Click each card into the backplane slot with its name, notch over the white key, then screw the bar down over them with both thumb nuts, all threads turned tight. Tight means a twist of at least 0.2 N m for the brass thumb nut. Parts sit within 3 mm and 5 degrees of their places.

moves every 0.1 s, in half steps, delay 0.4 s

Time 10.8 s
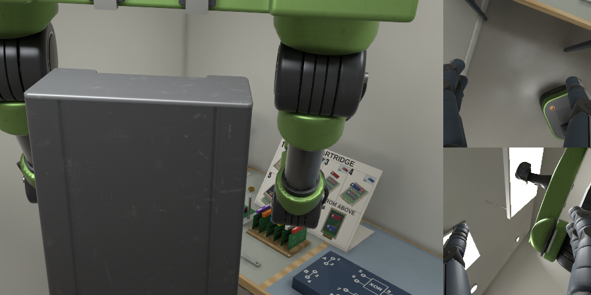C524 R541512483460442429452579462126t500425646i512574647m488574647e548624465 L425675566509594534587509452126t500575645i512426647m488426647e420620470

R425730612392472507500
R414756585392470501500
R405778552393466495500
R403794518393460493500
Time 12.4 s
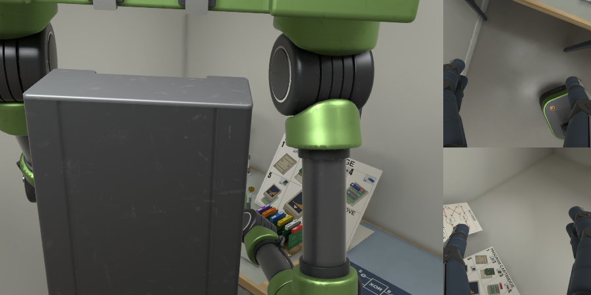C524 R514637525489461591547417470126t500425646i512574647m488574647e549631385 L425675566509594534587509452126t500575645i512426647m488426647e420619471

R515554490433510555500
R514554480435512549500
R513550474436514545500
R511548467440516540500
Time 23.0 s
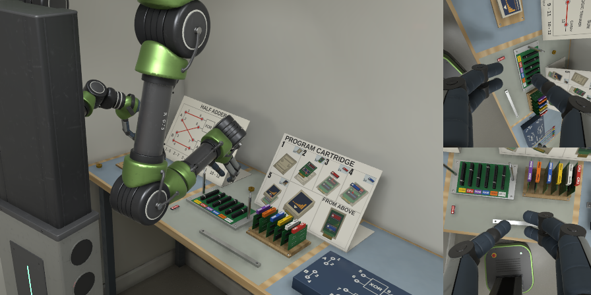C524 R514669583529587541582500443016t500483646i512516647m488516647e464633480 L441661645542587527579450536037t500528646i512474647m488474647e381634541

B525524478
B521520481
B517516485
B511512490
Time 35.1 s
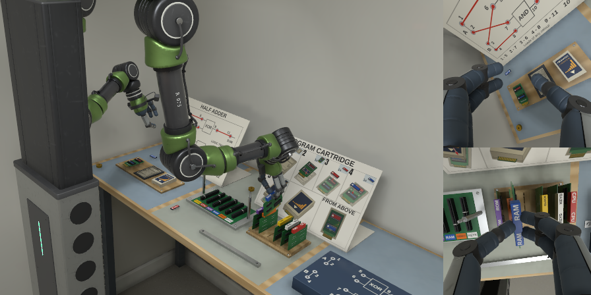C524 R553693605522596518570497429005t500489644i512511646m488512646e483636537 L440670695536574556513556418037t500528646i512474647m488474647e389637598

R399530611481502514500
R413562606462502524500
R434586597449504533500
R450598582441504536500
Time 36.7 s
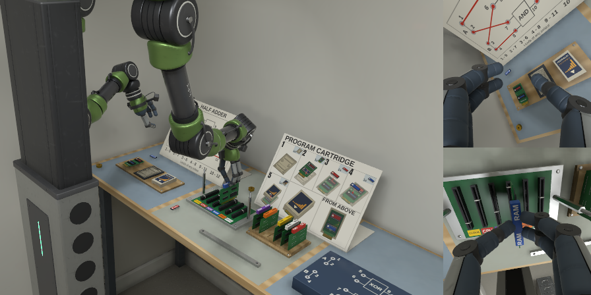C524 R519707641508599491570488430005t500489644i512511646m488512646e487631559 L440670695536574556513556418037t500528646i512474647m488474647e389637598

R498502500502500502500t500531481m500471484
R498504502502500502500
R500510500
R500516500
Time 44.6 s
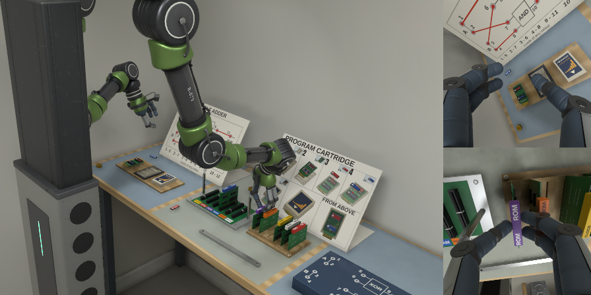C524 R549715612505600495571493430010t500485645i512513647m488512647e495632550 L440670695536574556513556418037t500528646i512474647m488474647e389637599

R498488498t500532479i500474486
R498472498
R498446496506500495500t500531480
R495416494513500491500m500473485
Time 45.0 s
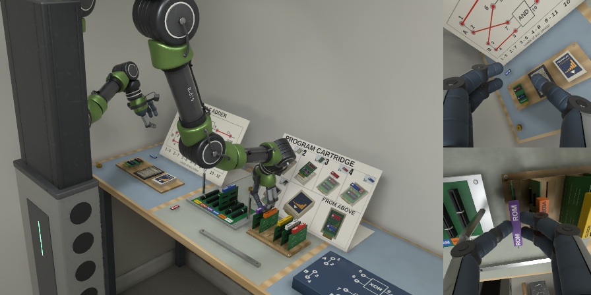C524 R549715612505600495571493430006t500487644i512510646m488510646e495632550 L440670695536574556513556418037t500528646i512474647m488474647e389637599

R489384493526500481500
R481358494541498470500
R457360509548498463500
R422380538550498463500
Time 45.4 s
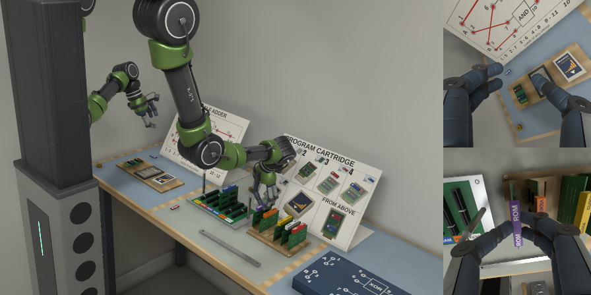C524 R549711612506600496571493430005t500488643i512510646m488510646e494633549 L440670695536574556513556418037t500528646i512474647m488474647e389637598

R395414569543498469500
R379448595530498479500
R377476611513498491500
R380498621500500500500
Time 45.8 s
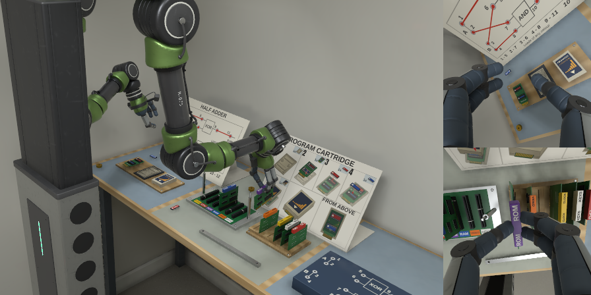C524 R547692612519597514570496429005t500488643i512510646m488510646e481636538 L440670695536574556513556418037t500528646i512474647m488474647e389637598

R392528622481502512500
R410562616462502524500
R436594595447504534500
R466616564442504538500
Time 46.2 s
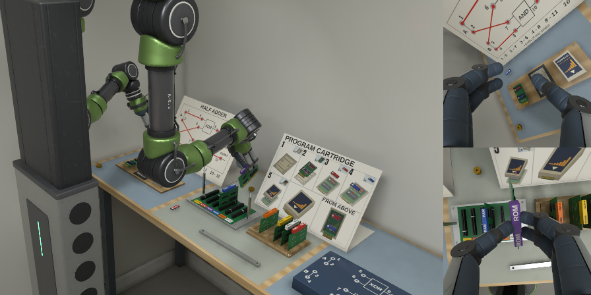C524 R530681625532589531571499429005t500488643i512510646m488510646e470637529 L440670695536574556514556418037t500528646i512474647m488474647e389637599

R487612533449504531500
R497590512466502522500
R500558500483500512500
R500530496
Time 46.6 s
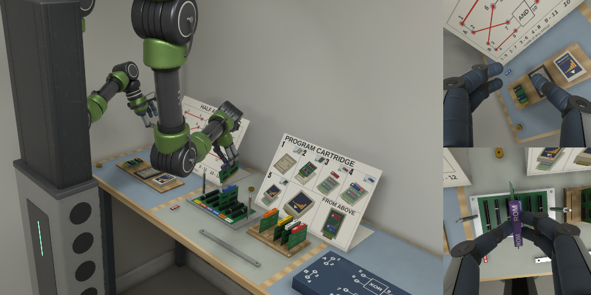C524 R515689644523596515570494429005t500488643i512510646m488510646e478636544 L440670695536574556513556418037t500528646i512474647m488474647e389637599

hold
R500502496500500500500
Rt500530481i500474485m500473484
R500500498
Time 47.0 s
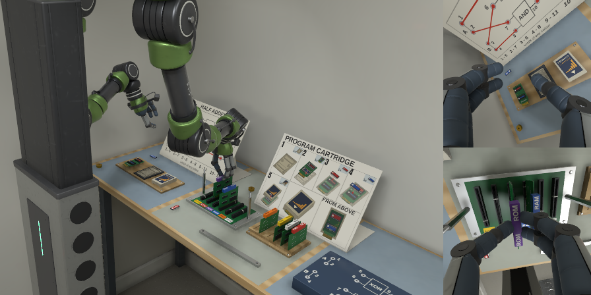C524 R513706648509599492570488430005t500488643i512510646m488510646e486631562 L440670696536575556513555418037t500528646i512474647m488474647e389637598

hold
R500502498
R500506498
R500512500
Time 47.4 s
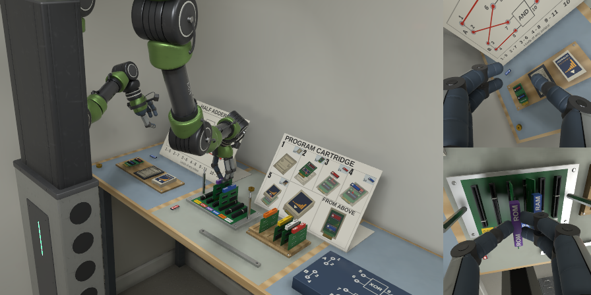C524 R513707647509599491570488430005t500488643i512510646m488510646e486630563 L440670695536574556514556418037t500528646i512474647m488474647e389637598

R500516500
R500522500
R500524498
R500526496
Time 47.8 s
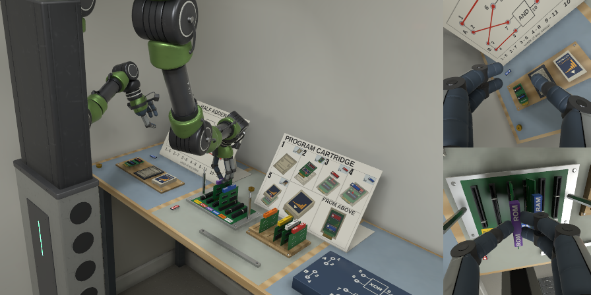C524 R513708647509599491570488430005t500488643i512510646m488510646e486630563 L440670695536574556513556418037t500528646i512474647m488474647e389637598

R499528494
R497528494
R497532492t500529482i500473485
R499534490t500530481i500474486m500473486
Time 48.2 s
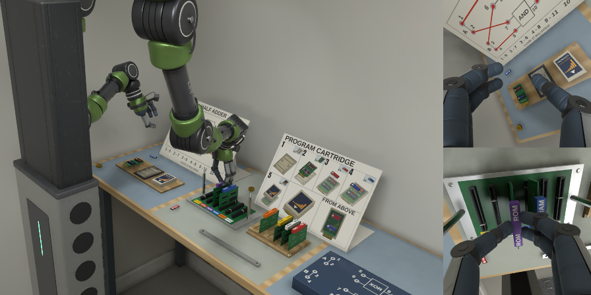C524 R513711648509599491570488430005t500488643i512510646m488510646e487630564 L440670695536574556513556418037t500528646i512474647m488474647e389637598

hold
R499524492
R501514494
R502504496
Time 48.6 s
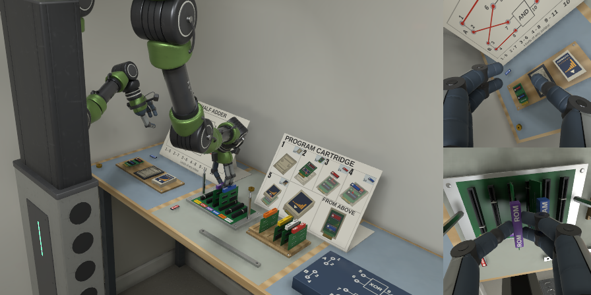C524 R513713648509599492570488430005t500489643i512511645m488511645e487629565 L440670695536574556514556418037t500528646i512474647m488474647e389637599

R502494496
R502492498
R502492498
hold
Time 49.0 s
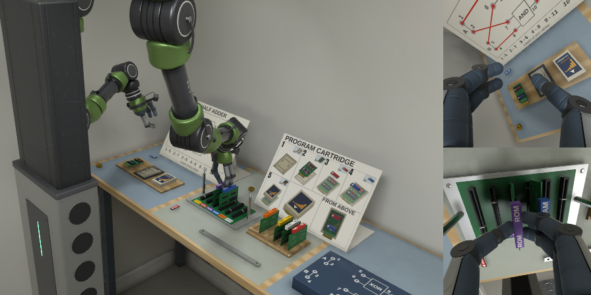C524 R513713648509599492570488430005t500490642i512512645m488511645e487629565 L440670695536574556514556418037t500528646i512474647m488474647e389637599

hold
hold
hold
Rt500524487i500480491m500479490
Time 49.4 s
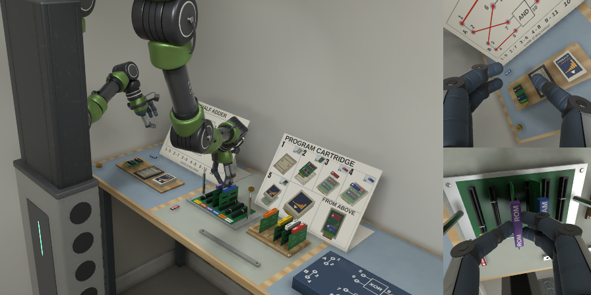C524 R513713648509599491570488430005t500489643i512511645m488511646e487630565 L440670696536575556513556418037t500528646i512474647m488474647e389637599

Rt500509496i500493497m500493497
Rt500499500i500501500m500501500
Rt500499500i500502500m500502500
hold
R500496498
R500496498t500501499
R500482496502498500500
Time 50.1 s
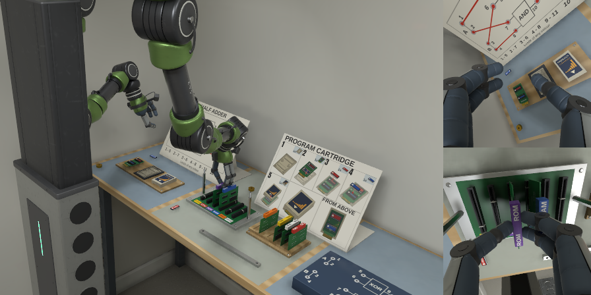C524 R513712648509599491570488430008t500487644i512512646m488512646e487630564 L440670695536574556513556418037t500528646i512474647m488474647e389637598

R505468489508498499500
R525454467531498493500t500502499
R548446439557496484500t500501500i500501500m500502500
R573444408572496478500t500498501i500502500
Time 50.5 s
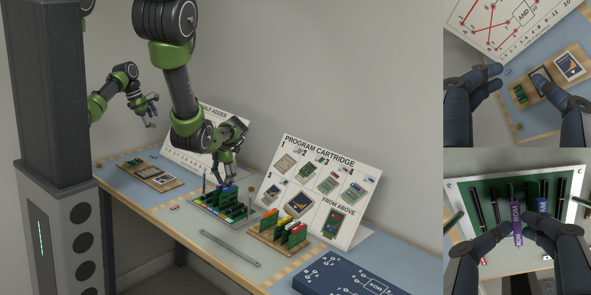C524 R514712648509599491570488430011t500486644i512514646m488513646e487630564 L440670695536574556513556418037t500528646i512474647m488474647e389637598

R591446388574496474500t500497502m500503500
R604460380554500474500t500496502
R610476382526502479500i500501501
R613498386493502493500t500498501i500501501
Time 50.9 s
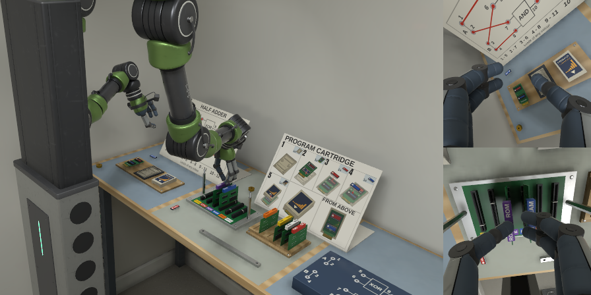C524 R517706645512599505571495430009t500487643i512514646m488514646e484634554 L440670696536575556513555418037t500528646i512474647m488474647e389637598

R613516392465502508500
R606530400444502524500
R593538412433504535500
R569536432443504532500
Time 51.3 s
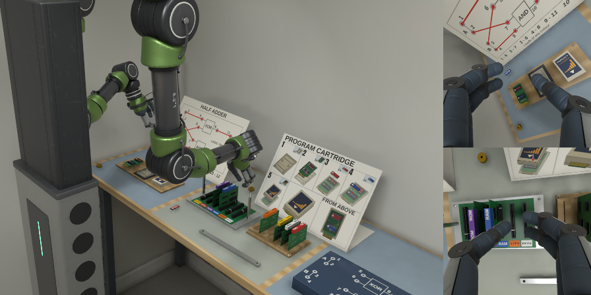C524 R533699628523590536572509431015t500484645i512516646m488516646e474637533 L440670695536574556513556418037t500528646i512474647m488474647e389637599

R546532455458504522500
R523520473475502513500
hold
hold
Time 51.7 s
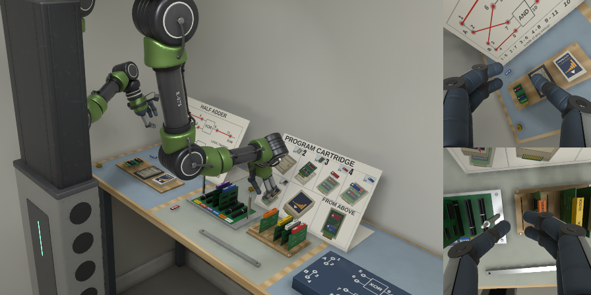C524 R551704610512599510571498430017t500483645i512516647m488517646e490635543 L440670695536575556513556418037t500528646i512474647m488474647e389637599

hold
hold
hold
hold
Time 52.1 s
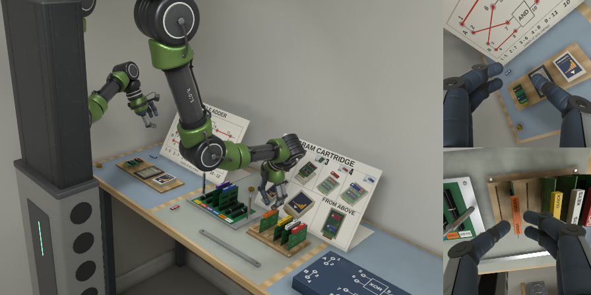C524 R555708606505600496571494429017t500483645i512516647m488517646e495633547 L440670695536574556513556418037t500528646i512474647m488474647e389637598

hold
R496506500
R496514500
R496526500
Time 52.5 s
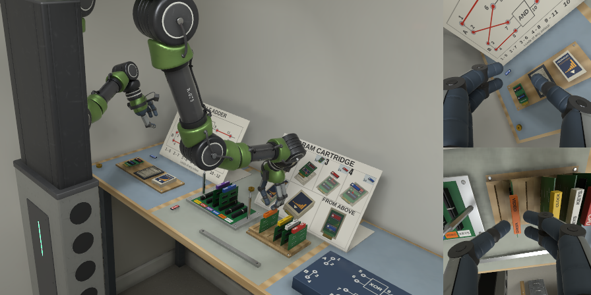C524 R555708606505600495571493430017t500483645i512516647m488517646e496633547 L440670695536574556513556418037t500528646i512474647m488474647e389637599

R498532500
R498530500
R498526498
hold
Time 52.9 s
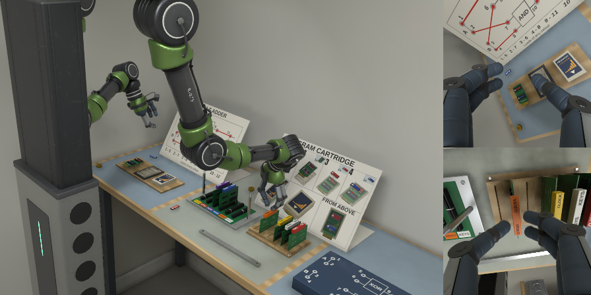C524 R555709606505600495571493430017t500483645i512516647m488517646e496633547 L440670695536574556513556418037t500528646i512474647m488474647e389637598

R500508498
hold
hold
hold
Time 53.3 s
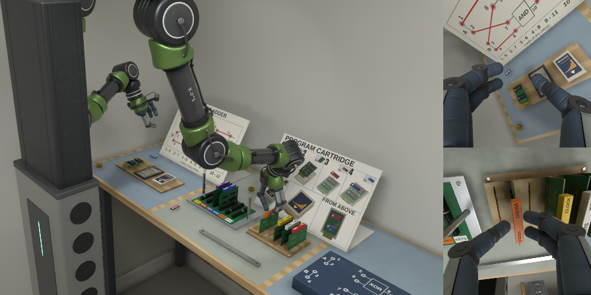C524 R555714606505600495571493430017t500483645i512516647m488517646e497632548 L440670695536574556513556418037t500528646i512474647m488474647e389637599

Rt500504500i500495500m500497500
Rt500505500m500496500
Rt500505500i500494500m500496500
Rt500505500i500494499m500496500
Rt500499500i500499499m500496500
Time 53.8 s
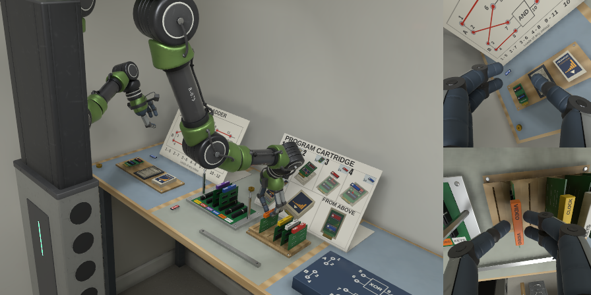C524 R555715606505600495571493430017t500483645i512516647m488516646e497632549 L440670695536574556513556418037t500528646i512474647m488474647e389637598

Rt500507497i500493497m500496498
Rt500521489i500483492m500486493
Rt500533480i500474487m500477488
R498494500t500534477i500471484m500474486
R498480500t500533478
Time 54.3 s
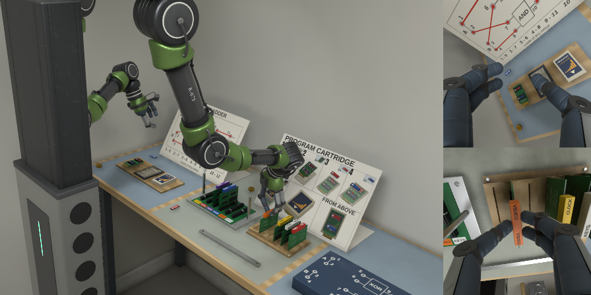C524 R555715606505600495571493430009t500486646i512512647m488513647e497632549 L440670695536574556513556418037t500528646i512474647m488474647e389637598

R496464500502496498500t500532479
R489446507513482489500
R480434516526464475500
R469432527538440458500
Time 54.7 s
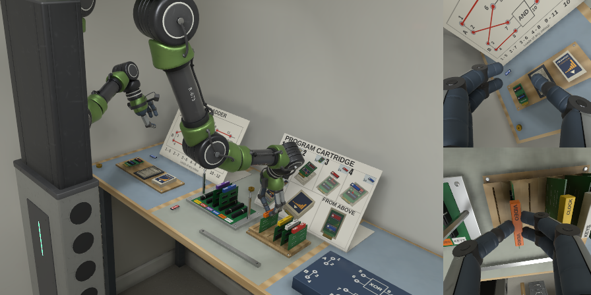C524 R555715606505600495571493430005t500489644i512511646m488512646e497632549 L440670695536574556513556418037t500528646i512474647m488474647e389637599

R460434536540418443500
R456444541530400437500
R456456541513390434500
R460470538491386437500
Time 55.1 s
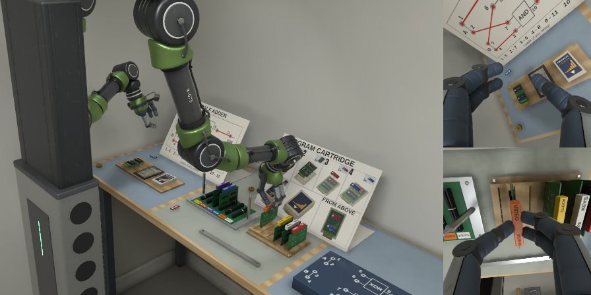C524 R554708607510599501576493435005t500489644i512511646m488512646e493634546 L440670695536575556513556418037t500528646i512474647m488474647e389637598

R464480536475384438500
R465488534462384440500
R467492532454384443500
R467494530448386443500
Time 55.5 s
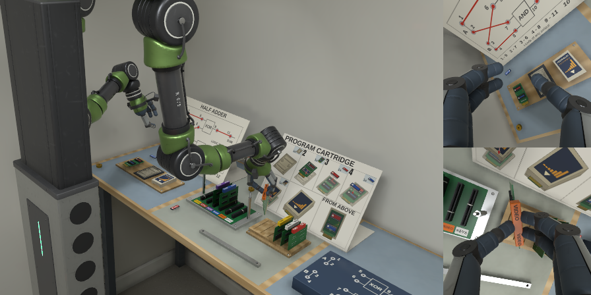C524 R548698614533589530593473476005t500489644i512511646m488512646e481637538 L440670695536574556514556418037t500528646i512474647m488474647e389637598

R469496527444386448500
R469500527441386452500
R467502530439386458500
R465508532438384468500
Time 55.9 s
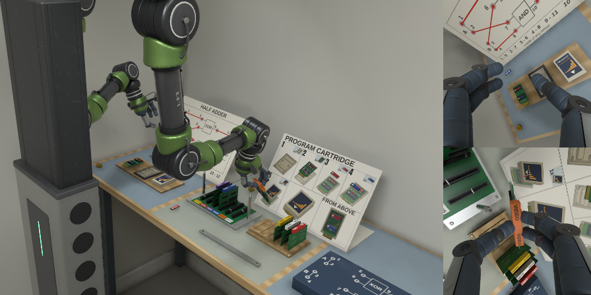C524 R543696620540583540574445540005t500489644i512511646m488512646e478637539 L440670695536575556513556418037t500528646i512474647m488474647e389637599

R461512534438384480500
R461518534440390500500
R459524534444400518500
R461528532449412533500
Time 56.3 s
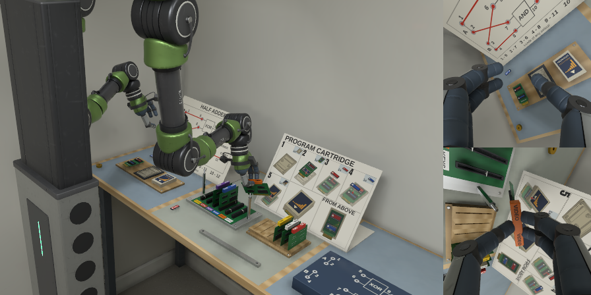C524 R538696625538584539516452586005t500489644i512511646m488512646e478636543 L440670695536574556513556418037t500528646i512474647m488474647e389637599

R463532530456424543500
R474536523468444538500t500531480m500473485
R483538514481464526500
R490528505
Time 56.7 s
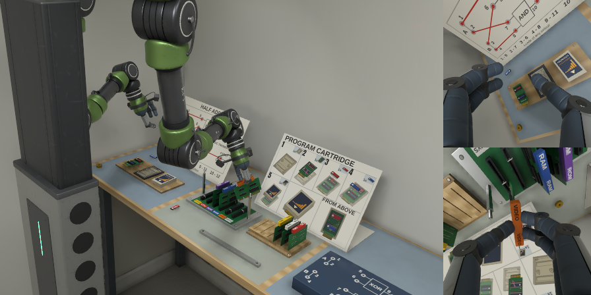C524 R532699631521594528458483589005t500489644i512511646m488512646e480635551 L440670695536574556513556418037t500528646i512474647m488474647e389637599

hold
hold
hold
R500500498500500500500
